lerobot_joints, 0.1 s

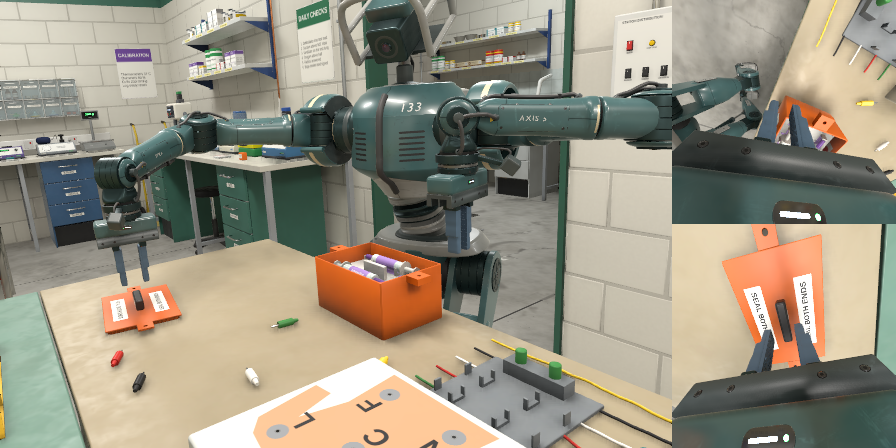R joints 96 42 -108 66 -80 79 -41, 572 -333 70, 0 0 -100, 89 -46 0, 30. L joints 94 68 -87 132 96 -94 -36, 333 250 138, 0 0 -100, 99 -17 0, 17. Torso joints 386. Base. Camera 1104 567 383, -78 -58 -24, -58 81 -7
{"right_j1.pos": 96.4, "right_j2.pos": 42.3, "right_j3.pos": -108.4, "right_j4.pos": 65.7, "right_j5.pos": -79.6, "right_j6.pos": 79.4, "right_j7.pos": -41.2, "right_grip.pos": 27, "left_j1.pos": 94.1, "left_j2.pos": 68.1, "left_j3.pos": -86.8, "left_j4.pos": 131.6, "left_j5.pos": 95.9, "left_j6.pos": -94.5, "left_j7.pos": -35.9, "left_grip.pos": 16, "t1.pos": 385.8, "forward.pos": 0.0, "left.pos": 0.0, "turn_left.pos": 0.0}

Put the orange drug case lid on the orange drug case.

{"right_j1.pos": 96.1, "right_j2.pos": 42.0, "right_j3.pos": -108.4, "right_j4.pos": 65.0, "right_j5.pos": -79.6, "right_j6.pos": 79.1, "right_j7.pos": -40.3, "right_grip.pos": 27, "left_j1.pos": 94.1, "left_j2.pos": 68.1, "left_j3.pos": -86.8, "left_j4.pos": 131.6, "left_j5.pos": 95.9, "left_j6.pos": -94.5, "left_j7.pos": -35.9, "left_grip.pos": 16, "t1.pos": 385.8, "forward.pos": 0.0, "left.pos": -0.3, "turn_left.pos": 0.0}
